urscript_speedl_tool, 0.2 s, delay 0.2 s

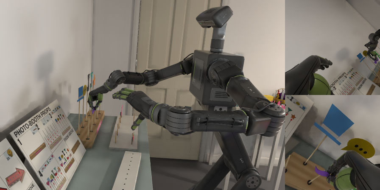R -240 430 1337, -11 99 0, -99 -11 8, 0, tips 16 39 124, 24 51 126, 6 52 125, -10 43 56, -22 42 51. L -31 264 810, -57 62 54, 45 79 -42, 96, tips 15 12 123, 21 -106 124, 4 -106 125, -13 -107 122, -28 -104 102. Base. Camera 1371, 2 24 97, 100 -8 0

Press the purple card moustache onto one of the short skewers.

speedl(in_tool([-0.002, -0.001, 0.006, 0.00, 0.00, 0.00]), a=5) # right
rq_move(254) # right
set_thumb([0.000, 0.000, 0.000]) # right
set_index([0.000, 0.000, 0.000]) # right
set_middle([0.000, 0.000, 0.000]) # right
set_ring([0.000, 0.000, 0.000]) # right
set_little([0.000, 0.000, 0.000]) # right
speedl(in_tool([0.000, 0.000, 0.000, 0.00, 0.00, 0.00]), a=5) # left
rq_move(0) # left
set_thumb([0.000, 0.000, 0.000]) # left
set_index([0.000, 0.000, 0.000]) # left
set_middle([0.000, 0.000, 0.000]) # left
set_ring([0.000, 0.000, 0.000]) # left
set_little([0.000, 0.000, 0.000]) # left
set_base([0.000, 0.000, 0.00])
